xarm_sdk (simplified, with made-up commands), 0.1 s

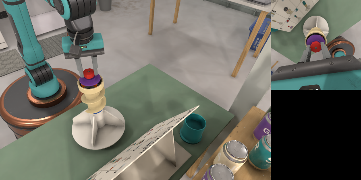R 703 -146 332, 0 0 -100, -66 -75 0, 33. Base. Camera 1092 -475 724, -39 61 -69, 84 55 2
arm.set_servo_cartesian([702.8, -145.9, 332.2, 179.9, 0.2, -41.5])
arm.set_gripper_position(256)
base.move(0.0, 0.0, 0.0)

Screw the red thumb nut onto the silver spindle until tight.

arm.set_servo_cartesian([703.0, -145.5, 331.8, 180.1, 0.1, -50.8])
arm.set_gripper_position(233)
base.move(0.0, 0.1, 0.0)
